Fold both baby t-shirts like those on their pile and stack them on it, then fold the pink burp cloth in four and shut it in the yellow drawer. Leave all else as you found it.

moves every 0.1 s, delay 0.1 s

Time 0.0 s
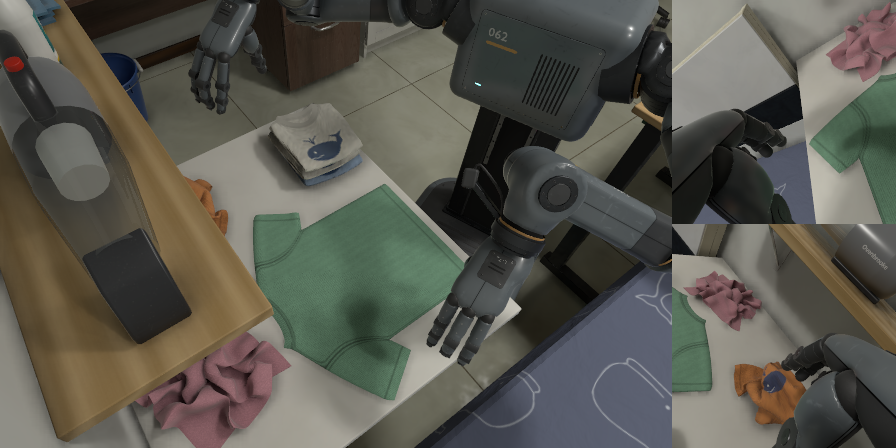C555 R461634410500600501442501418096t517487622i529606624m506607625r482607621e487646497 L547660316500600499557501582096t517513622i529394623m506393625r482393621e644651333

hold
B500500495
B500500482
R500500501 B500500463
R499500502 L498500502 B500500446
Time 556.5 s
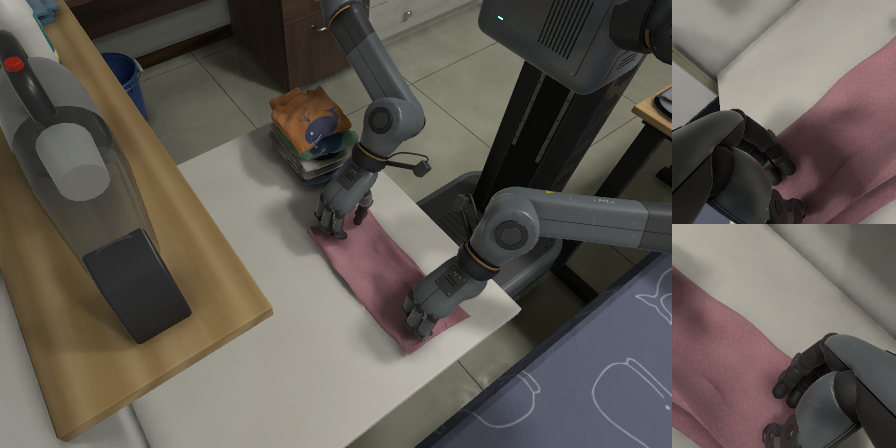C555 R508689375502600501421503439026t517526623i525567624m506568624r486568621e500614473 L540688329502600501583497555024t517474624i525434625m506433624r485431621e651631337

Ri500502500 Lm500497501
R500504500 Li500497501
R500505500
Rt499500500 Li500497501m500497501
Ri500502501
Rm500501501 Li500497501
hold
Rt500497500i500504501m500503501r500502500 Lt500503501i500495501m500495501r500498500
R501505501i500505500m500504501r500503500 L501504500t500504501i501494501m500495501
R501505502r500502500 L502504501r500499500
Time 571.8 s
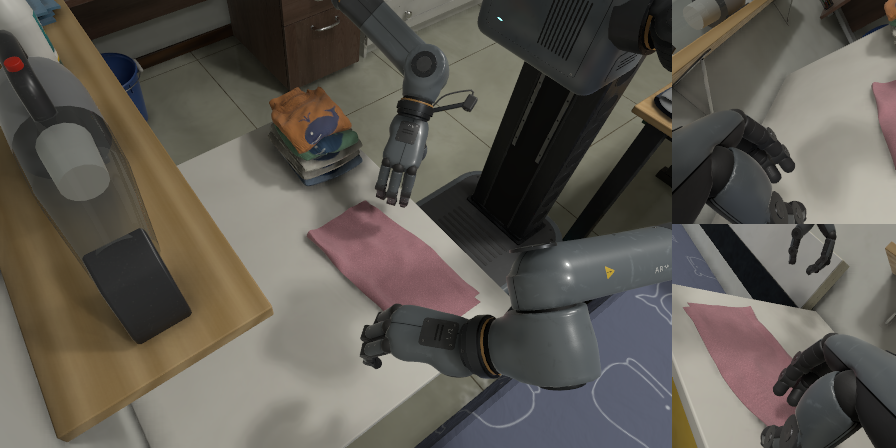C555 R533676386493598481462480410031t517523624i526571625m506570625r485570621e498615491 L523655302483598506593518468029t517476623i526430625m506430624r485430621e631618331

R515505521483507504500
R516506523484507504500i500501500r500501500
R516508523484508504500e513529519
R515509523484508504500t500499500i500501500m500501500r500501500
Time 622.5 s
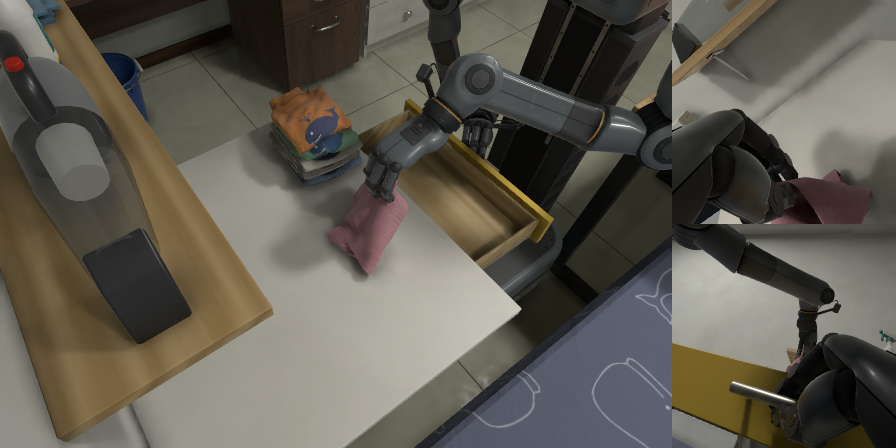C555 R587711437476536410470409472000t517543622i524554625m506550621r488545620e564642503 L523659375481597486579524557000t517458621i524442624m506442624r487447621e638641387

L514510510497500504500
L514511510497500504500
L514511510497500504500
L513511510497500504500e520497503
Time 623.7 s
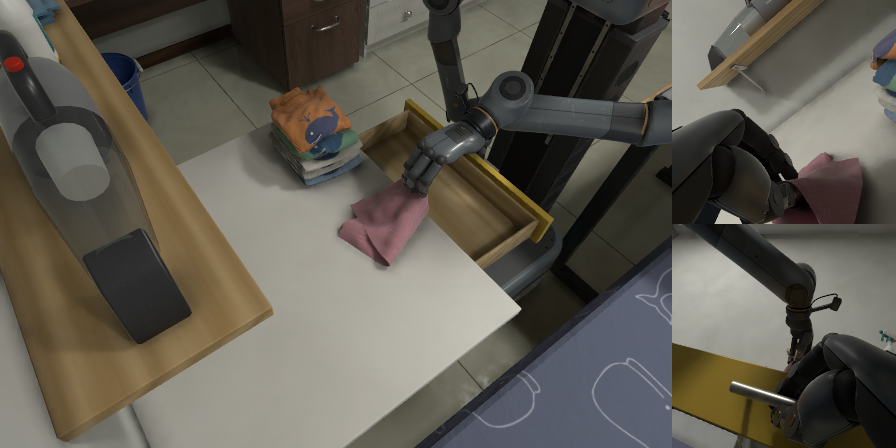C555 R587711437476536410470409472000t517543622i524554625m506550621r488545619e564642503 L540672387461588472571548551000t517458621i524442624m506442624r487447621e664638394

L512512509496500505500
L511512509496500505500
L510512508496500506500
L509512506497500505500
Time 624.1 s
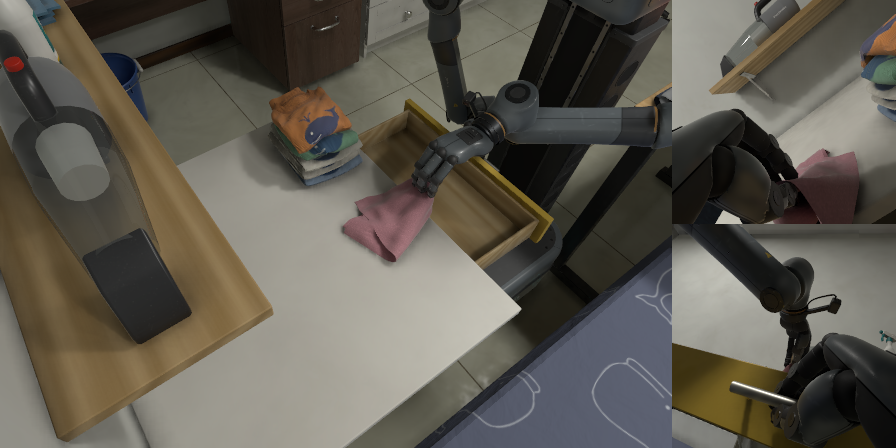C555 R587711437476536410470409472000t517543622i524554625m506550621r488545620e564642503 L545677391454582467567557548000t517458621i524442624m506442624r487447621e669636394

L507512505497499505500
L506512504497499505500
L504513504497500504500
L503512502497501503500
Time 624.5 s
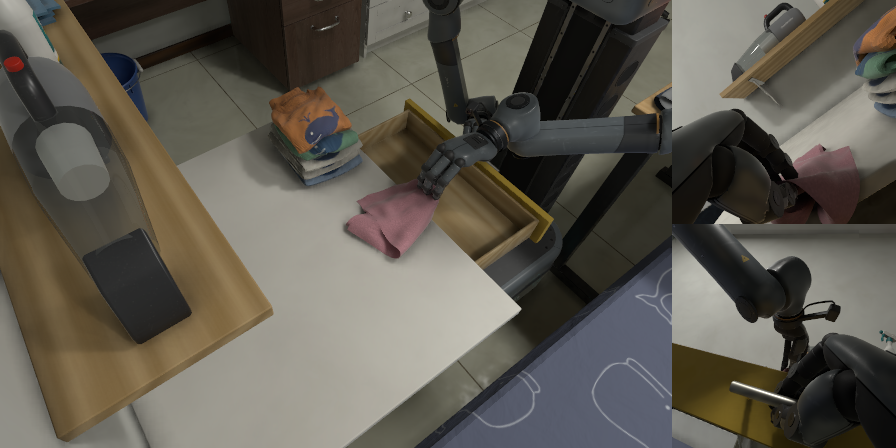C555 R587711437476536410470409472000t517543622i524554625m506550621r488545620e564642503 L548682393447576463562565545000t517458621i524442624m506442624r487447621e669635392

L503512502497501503500
L503512502498500503500
L501511502498500503500
L500506500
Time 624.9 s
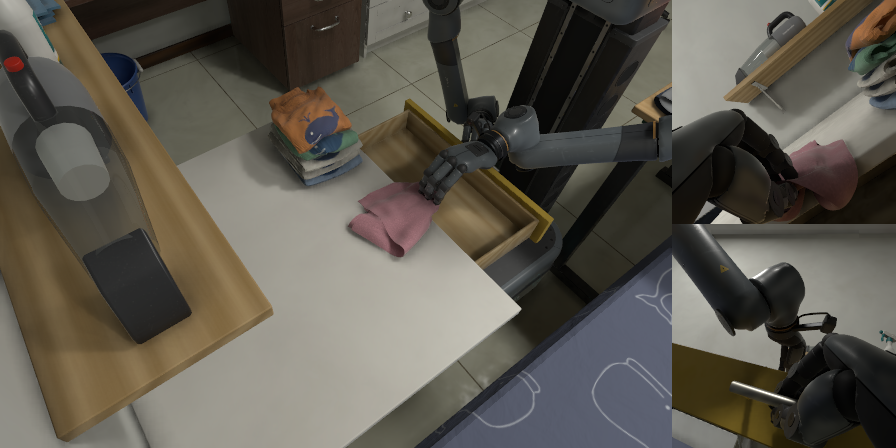C555 R587711437476536410470409472000t517543622i524554625m506550621r488545620e564642503 L549687394443572460559569542000t517458621i524442624m506442624r487447621e667636391

L500502500
hold
hold
Rt503515494i499487495m500498499r500504502 Lt502492497i499508497m500504498
Rt500499500i500499500m500499500r500501500 L500501500500499500500t501493498i499507498m500504499
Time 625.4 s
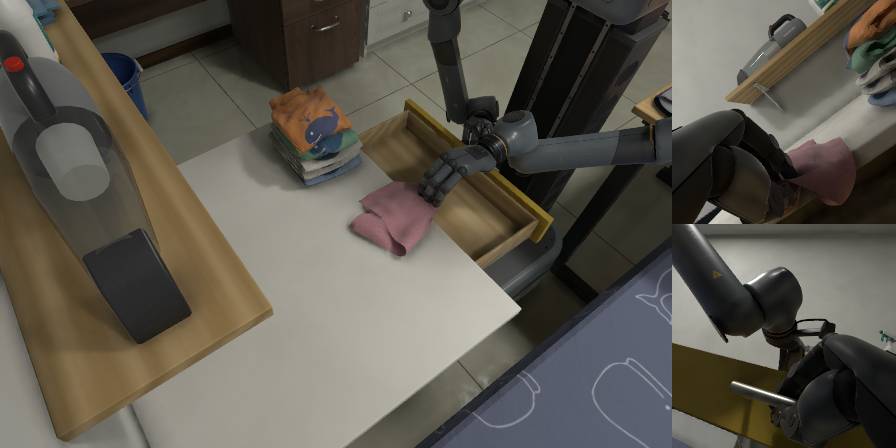C555 R587711437476536410470409472000t517543622i524554625m506550621r488545620e564642503 L549689394442571459558571541000t517458621i524442624m506442624r487447621e666636390

R500499502500499501500i500501500m500501500 Lt501497499i500505498m500502499r500498500
Ri500499500 Lt501504501i500500499m500499500r499494500
R501500501500499500500i500499499r500502500 L500500501t500510502i500495500m500496500r499493499
L501501501t500509502i500496501m500497500r499494500
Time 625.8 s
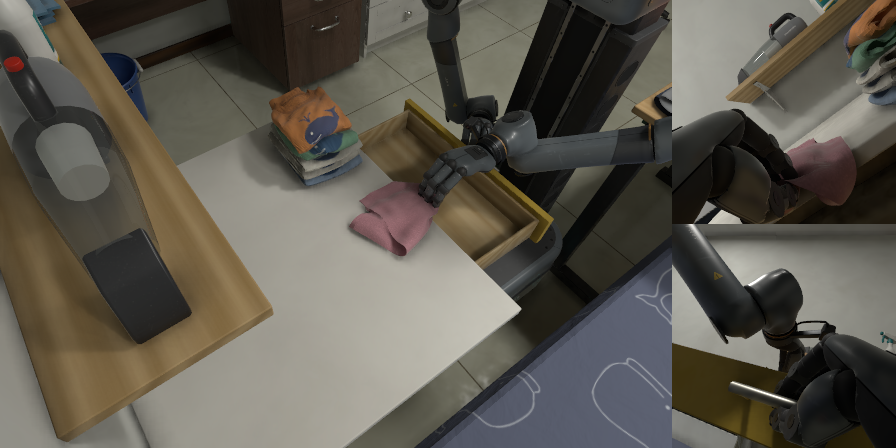C555 R586710437477536410471409471000t517541622i524557626m506550621r488545619e564642504 L549689394443571459557571542002t517461622i524443624m506441624r487444621e666637391

R501499501500499500500t500495500i501506499m500507501r500504499 Lt500509501i501493501m500495500r499493500
Ri500504498m500505501r499507501 L501500501t500504500i500497500m500498500r500496500
R501500502500498500500t500488501i501510499m500510502r499514501 L502500501t500505500i500495500m500495500r499494500
R501500501500498500500t500493501i500503500m500506502r499509501 L503501502500501500500t500502500i500498500m500498500r500498500
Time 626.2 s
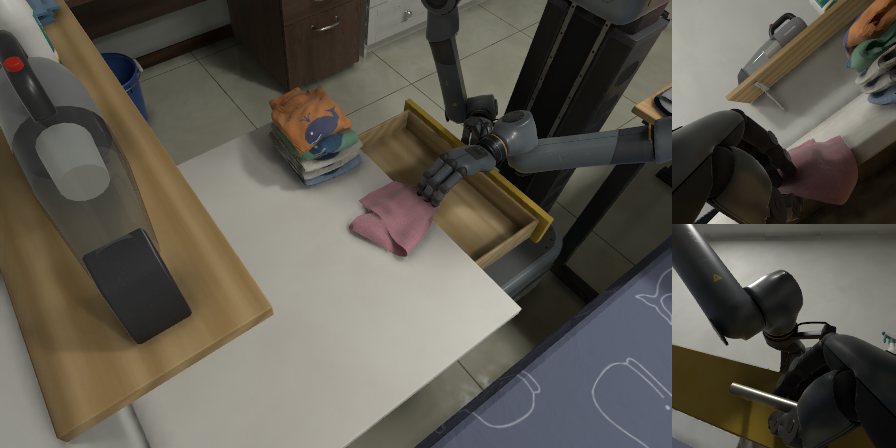C555 R587710438478536409471409471005t517537622i525561624m506556622r487550619e563642504 L549689395443571459557571542017t517470624i525436624m506437624r486436621e666637391

R500499501501498500500t500491501i501506501m500510502r499513502 L504501502t500505500i500495500m500495500r500495500
R499499501501497499500t500496501i500501500m500506501r499514502 L505501503500501500500t500502500i500498500m500498500r500498500
R499499502501496499500t500492500i501506500m500509500r498521502 L506501503500502500500t500505500i500496500m500496500r500496500
R499498502501496499500t500498500i500501500m500502500r499516502 L507500503500502500500t500502500i500498500
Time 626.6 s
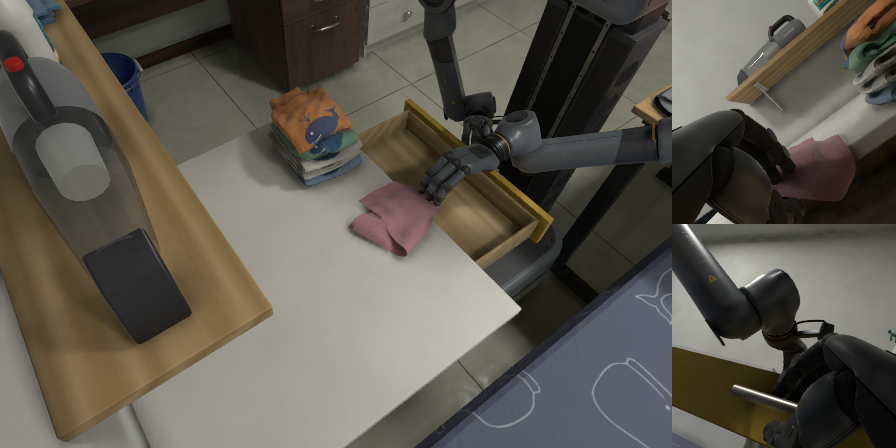C555 R588710439482537409472409469023t517527624i525567625m506566625r486561619e562642505 L552690396442571460558571541025t517474624i525432625m506432624r486432621e667636391

R498498501502497498500t500495500i500505500m500505500r498518502 L507498502501503499500t500504500i500497500m500497500r500497500
R498498501503497498500t500498500i500502500m500502500r499516502 L508495501501504498500t500502500m500498500r500498500
R498497502504496497500t500497500i500503500m500504500r498518501 L510489498502505497500t500502500i500498500m500498500r500498500
R499496503505495496500m500502500r499515502 L511483495503506495500t500502500i500498500m500498500r500498500
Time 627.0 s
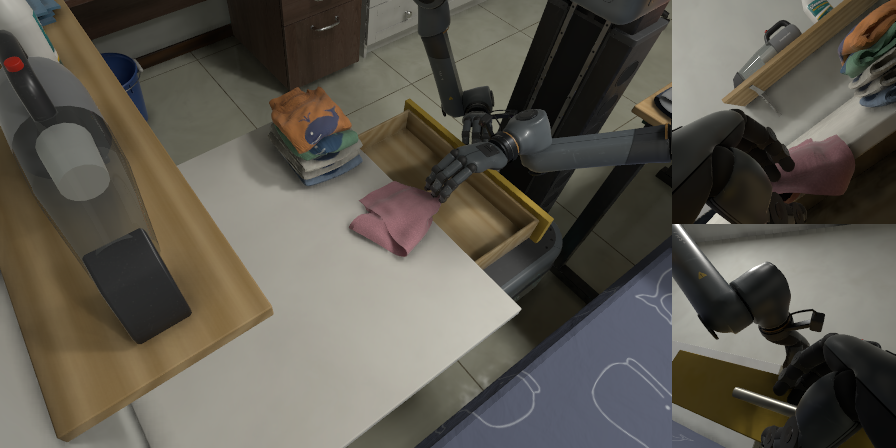C555 R589710441488541410471412464032t517523623i526571625m506571624r485572620e557641507 L555688397441572463561569538032t517478623i526429625m506429624r485429621e670634388

R498495503506496496500t500498500i500502500r499514502 L510479492504508494500
R497494503507497496500m500501500 L510477490504509493500t500502500i500498500m500498500r500498500
R496491502507497496500r499509501 L510475486503510493500
R496488502507497497500t500499500i500501500 L510473482503510492500t500502500i500498500m500498500r500498500
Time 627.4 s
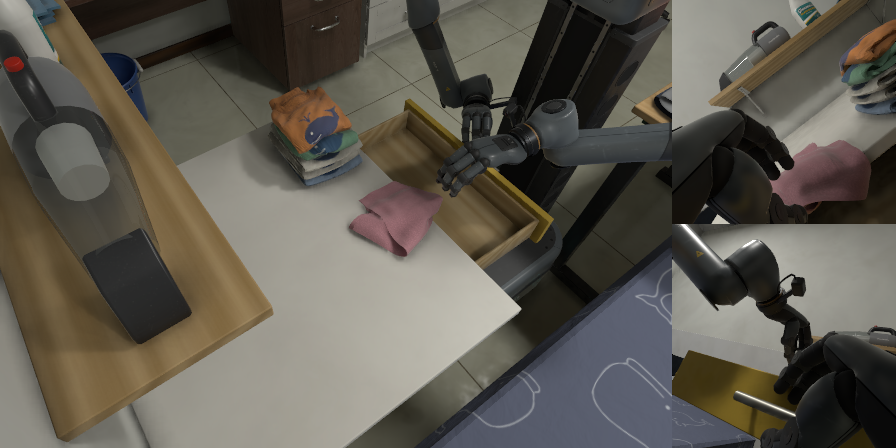C555 R589708443495550414467417454036t517521623i526573625m506573625r485579621e549637511 L560679393445580475572561534036t517480623i526427625m506426624r485426621e679626381

R495483502507498498500r499506501 L510472478504511491500i500499500m500499500r500499500e515464466
R495480503507499498500m500501500 L510471476504512491500i500499500m500499500r500499500e511457460
R495478502507500497500r500505501 L510473474503512491500
R495478502507501498500r500503500 L509476476502511491500
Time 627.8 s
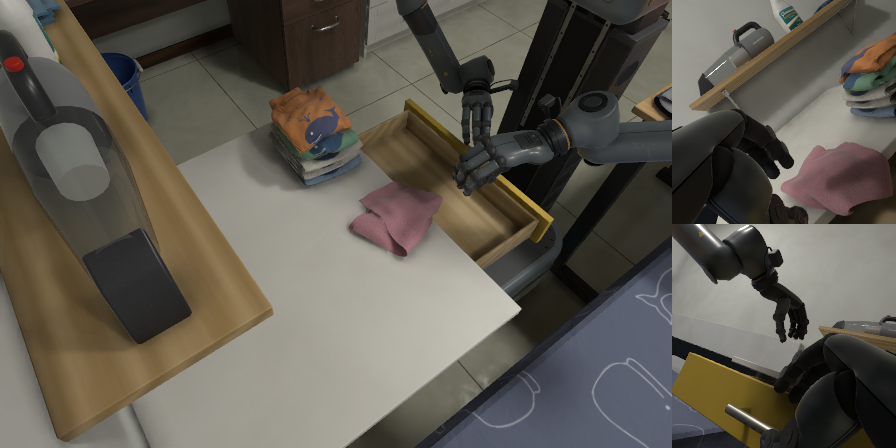C555 R589702445499558419466423446037t517520623i526574625m506574625r485580622e539632515 L564669386452587486583550525039t517481623i526425625m506425624r485425621e686610366

R498485502505500499500r500496499 L505486485501507495500
R500494501r501492499
L500500500
R500500500r500496500
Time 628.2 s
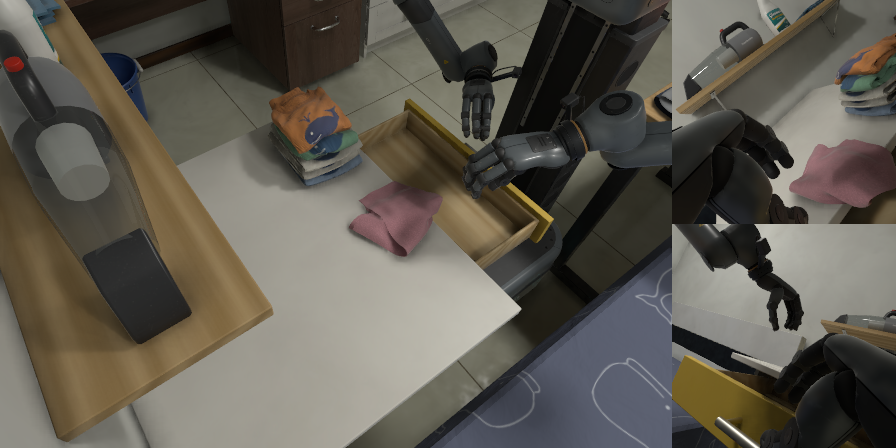C555 R587696445500564423464428440038t517520623i526574625m506574625r485578621e533627519 L567662379458591493589542517040t517481623i526425625m506425624r485425621e686597357

R499498500500501500500t500499500 L501499498500500499500
R496489499505502499500 L503493488500504497500
R493478499510504498500i500501500 L505487477500508494500
R488470497513505499500 L504486471501509493500
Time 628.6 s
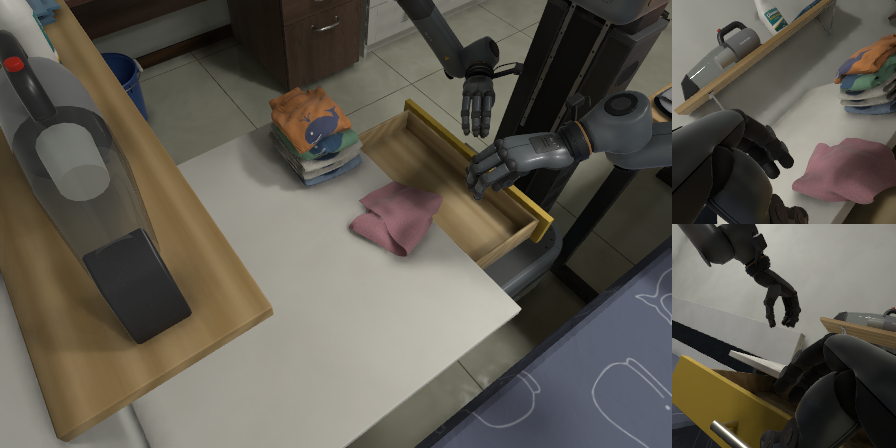C555 R587694445499566425463430439038t517519623i526574625m506574625r485575621e532626520 L568661377460591494590541515040t517481623i526425625m506425624r485425621e686593355

R484467493514506500500m500501500r500501500e482476515 L502486469501509493500
R481468490514506500500 L500487468500508494500
R479471488514505500500 L499489469500508494500
R479476486514504500500 L498491472500506495500
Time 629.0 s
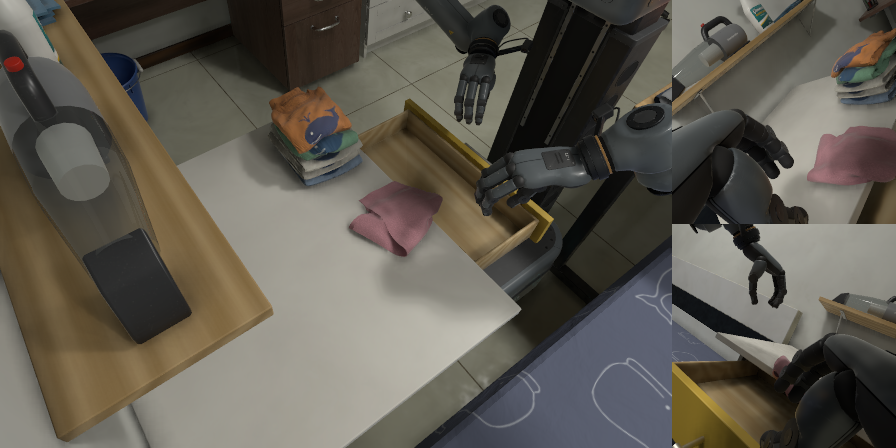C555 R579680443494582443456447428039t517519623i526575625m506575625r485575621e525616527 L569655362470595500595530501040t517481623i526425625m506425624r485425621e683575347

R478481484513504500500 L496493475500505496500
R475486480513505500500e491492496 L494494477500504496500
R471489476512505500500e490495490 L492494478500503496500
R468490471512505499500e489498485 L491495478499502497500
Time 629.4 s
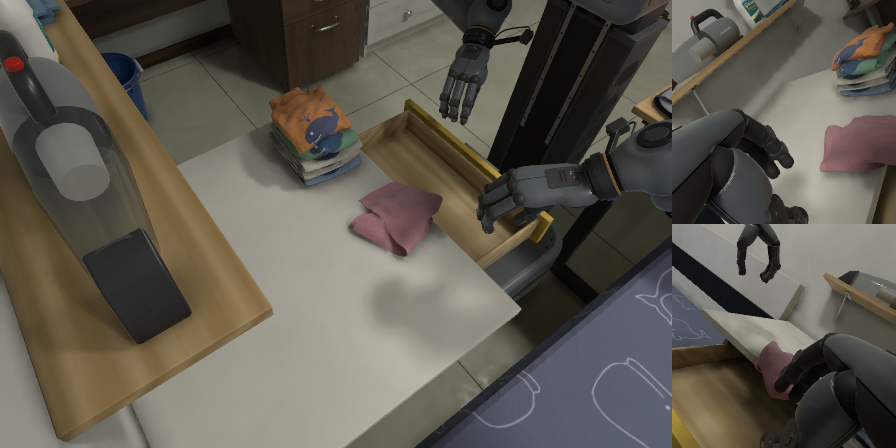C555 R568673435491592462451462422040t517519623i526575625m506575625r485575621e521609528 L567651352476597502597524494040t517481623i526425625m506425624r485425621e678567344

R465491469512506499500e488500480 L490496479499502497500
R464492468511507499500e487500476 L490496480500502497500
R464493467510507499500e487500473 L490496481500502498500
R464495468509507499500e488499472 L491497484500502498500
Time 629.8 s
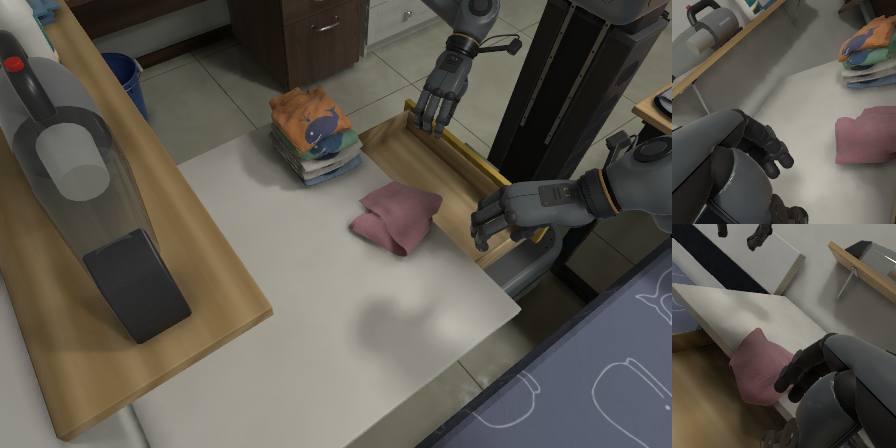C555 R553670422490597479443477421040t517519623i526575625m506575625r485575621e515608520 L563649343481598502598520491040t517481623i526425625m506425624r485425621e672563340

R466496470508506498500e488496473 L492498486
R470498473506505497500 L493498488
R473500476505505497500 L495499491499500500500
R476503478504505497500 L496499492
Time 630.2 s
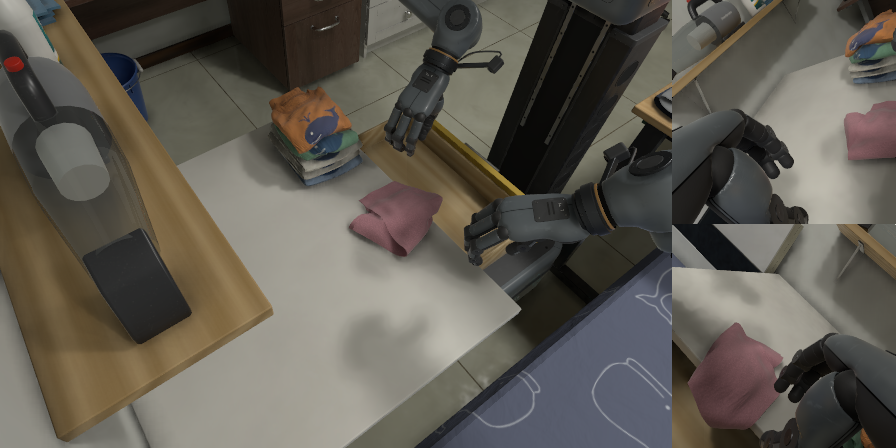C555 R539669410493599490436488424040t517519623i526575625m506575625r485575621e510607509 L560649337482598503598518490040t517481623i526425625m506425624r485425621e669565339

R477506480504504498500 L496500493
R479510481503504498500e496499482 L496500493
R480513481503504497500 L497500494
R481515482502505498500 L497500495
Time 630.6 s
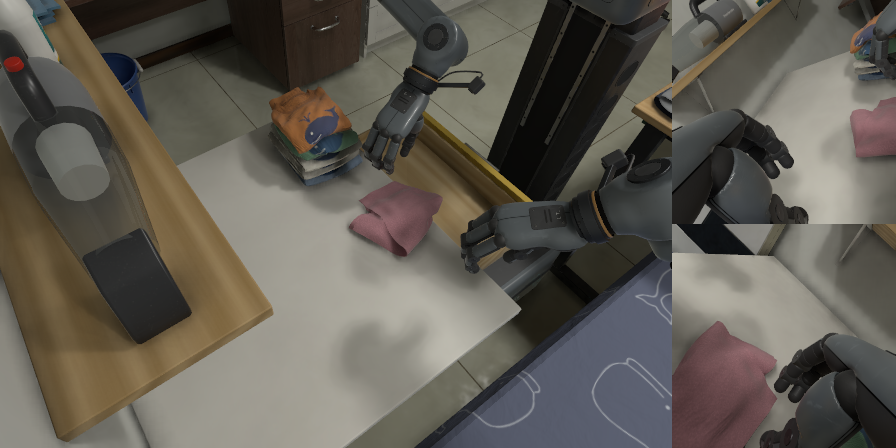C555 R530672401496600497430495428040t517519623i526575625m506575625r485575621e509607501 L558648334482598502598518489040t517481623i526425625m506425624r485425621e668566338

R483517484502504498500 L498500496
R485518485501504498500 L499500498
R487518487501504499500 L499500498
R492511492 L499500499
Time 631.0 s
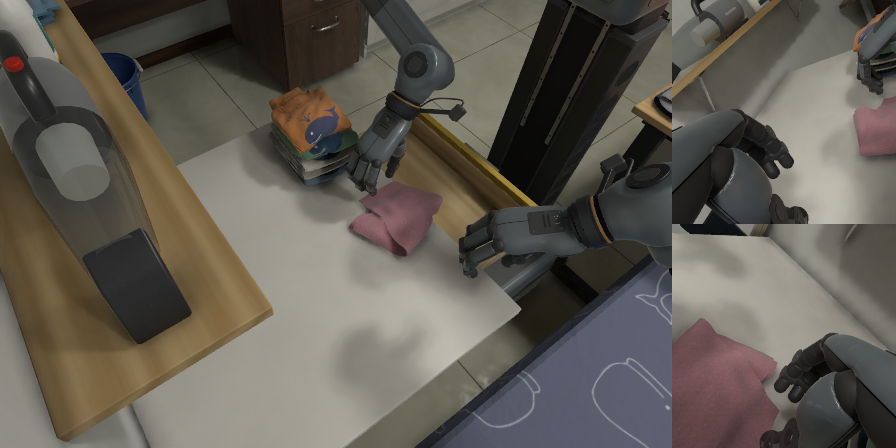C555 R522680394500600500426500433040t517519623i526575625m506575625r485575621e509609495 L557649332482598502598518489040t517481623i526425625m506425624r485425621e667567337

R497503497500501500500
hold
hold
R502502504500501500500m500499500r500499500
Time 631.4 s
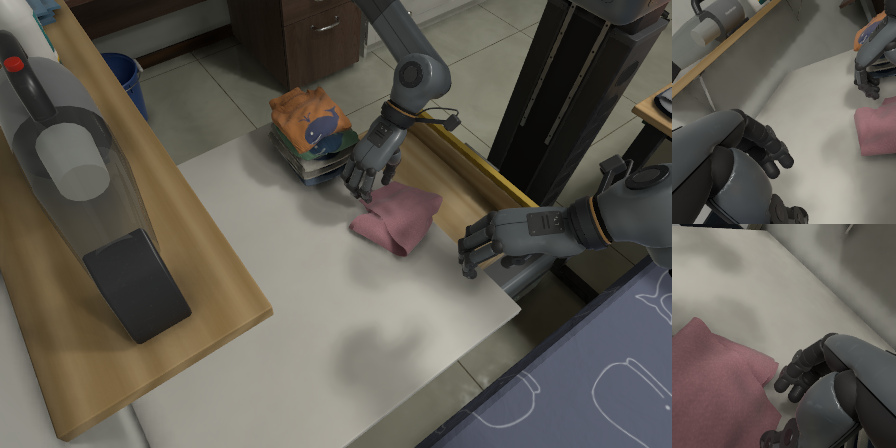C555 R521681393500600500425500434040t517519623i526575625m506575625r485575621e510611492 L557649332482598502598518489040t517481623i526425625m506425624r485425621e667567337

R504505507500503500500i500499500
R504508508500504500500e503504502
R505510507500504500500e503504501
R503512505500504500500
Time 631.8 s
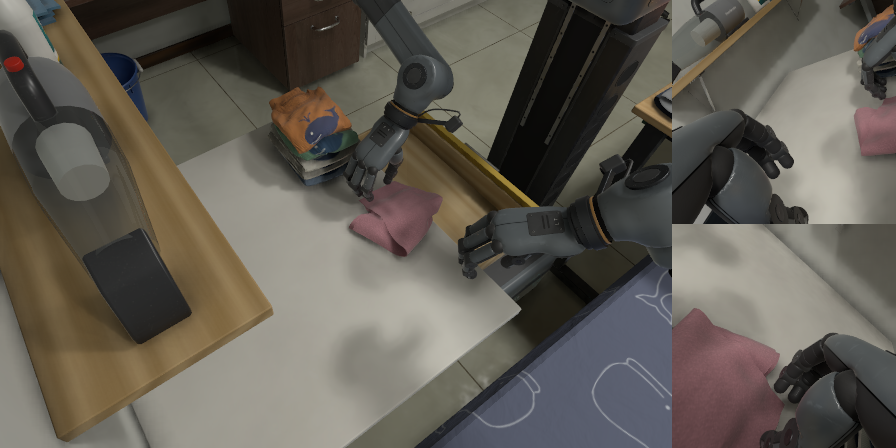C555 R522684396500600500422500437039t517519623i526574625m506574625r485575621e511612493 L557649332482598502598518489040t517481623i526425625m506425624r485425621e667567337

R501512502500503500500
R500511500500502500500
R500509500
R500505500
